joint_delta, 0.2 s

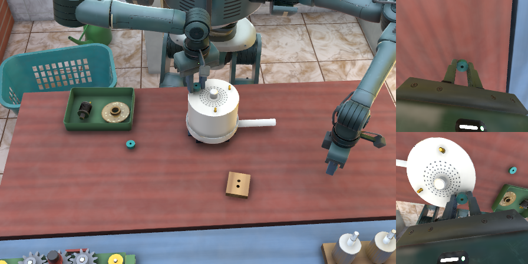R joints 106 20 -95 116 -76 84 -118, 333 -16 176, 0 0 -100, 53 -85 0, 25. L joints 106 60 -124 92 -83 70 -81, 476 374 56, 1 1 -100, 94 -33 0, 24. Torso joints 355. Base. Camera 1194 72 1053, -62 -6 -78, -11 99 1

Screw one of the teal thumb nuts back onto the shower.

R525495468500513469791491 L546503511525516551598492 B500500500
